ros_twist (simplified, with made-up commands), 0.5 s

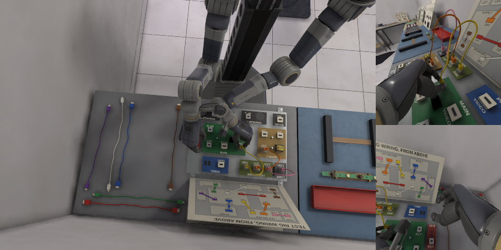R 536 -260 241, 13 36 -92, 94 -34 0, 17, tips 15 24 124, 15 69 125, 6 43 74, -10 40 66, -22 39 60. L 505 -70 51, 47 6 -88, -12 -98 -13, 1, tips 18 -35 124, 16 -57 126, 7 -45 62, -10 -43 56, -22 -42 51. Base. Camera 705 -313 1206, -24 0 -97, -3 100 1

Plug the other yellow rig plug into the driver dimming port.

right_twist: {linear: {x: 0.000, y: 0.000, z: 0.000}, angular: {x: 0.00, y: 0.00, z: 0.00}}
right_gripper: {position: 0.017}
right_thumb: {thumb_x: 0.000, thumb_y: 0.000, thumb_z: 0.000}
right_index: {index_x: 0.000, index_y: 0.000, index_z: 0.000}
right_middle: {middle_x: 0.000, middle_y: 0.000, middle_z: 0.000}
right_ring: {ring_x: 0.000, ring_y: 0.000, ring_z: 0.000}
right_little: {little_x: 0.000, little_y: 0.000, little_z: 0.000}
left_twist: {linear: {x: -0.001, y: 0.000, z: -0.015}, angular: {x: -0.01, y: 0.00, z: -0.01}}
left_gripper: {position: 0.000}
left_thumb: {thumb_x: -0.002, thumb_y: 0.000, thumb_z: -0.001}
left_index: {index_x: 0.000, index_y: 0.000, index_z: -0.002}
left_middle: {middle_x: 0.000, middle_y: 0.000, middle_z: 0.000}
left_ring: {ring_x: 0.000, ring_y: 0.000, ring_z: 0.000}
left_little: {little_x: 0.000, little_y: 0.000, little_z: 0.000}
cmd_vel: {linear: {x: 0.000, y: 0.000}, angular: {z: 0.000}}
